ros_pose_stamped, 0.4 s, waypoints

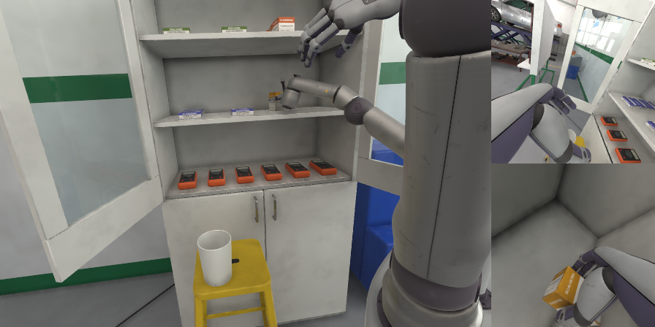R 800 -351 1240, 98 -18 -8, -18 -98 1, 73, tips 16 7 137, 27 97 138, 6 96 138, -16 97 134. L 277 125 1349, 71 -32 -62, -40 -91 0, 78, tips 16 -4 137, 27 -98 138, 5 -99 138, -16 -99 134. Camera -11 628 1264, 72 -64 -28, -68 -73 -5
right_pose: {position: {x: 0.8002, y: -0.3511, z: 1.2397}, orientation: {x: 0.733, y: -0.062, z: 0.675, w: 0.063}}
right_gripper: {position: 0.0726}
right_thumb: {thumb_x: 0.0164, thumb_y: 0.0071, thumb_z: 0.1369}
right_index: {index_x: 0.0267, index_y: 0.0967, index_z: 0.1382}
right_middle: {middle_x: 0.0055, middle_y: 0.0957, middle_z: 0.1380}
right_ring: {ring_x: -0.0159, ring_y: 0.0965, ring_z: 0.1339}
left_pose: {position: {x: 0.2771, y: 0.1254, z: 1.3494}, orientation: {x: 0.882, y: -0.186, z: 0.424, w: 0.089}}
left_gripper: {position: 0.0779}
left_thumb: {thumb_x: 0.0164, thumb_y: -0.0042, thumb_z: 0.1367}
left_index: {index_x: 0.0268, index_y: -0.0984, index_z: 0.1378}
left_middle: {middle_x: 0.0055, middle_y: -0.0987, middle_z: 0.1379}
left_ring: {ring_x: -0.0161, ring_y: -0.0992, ring_z: 0.1338}

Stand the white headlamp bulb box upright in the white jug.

right_pose: {position: {x: 0.8012, y: -0.3510, z: 1.2398}, orientation: {x: 0.732, y: -0.062, z: 0.676, w: 0.063}}
right_gripper: {position: 0.0687}
right_thumb: {thumb_x: 0.0165, thumb_y: 0.0103, thumb_z: 0.1369}
right_index: {index_x: 0.0266, index_y: 0.0935, index_z: 0.1383}
right_middle: {middle_x: 0.0055, middle_y: 0.0923, middle_z: 0.1380}
right_ring: {ring_x: -0.0159, ring_y: 0.0925, ring_z: 0.1339}
left_pose: {position: {x: 0.2770, y: 0.1255, z: 1.3494}, orientation: {x: 0.882, y: -0.187, z: 0.424, w: 0.090}}
left_thumb: {thumb_x: 0.0167, thumb_y: -0.0046, thumb_z: 0.1366}
left_index: {index_x: 0.0266, index_y: -0.0985, index_z: 0.1378}
left_middle: {middle_x: 0.0055, middle_y: -0.0989, middle_z: 0.1379}
left_ring: {ring_x: -0.0165, ring_y: -0.0990, ring_z: 0.1338}
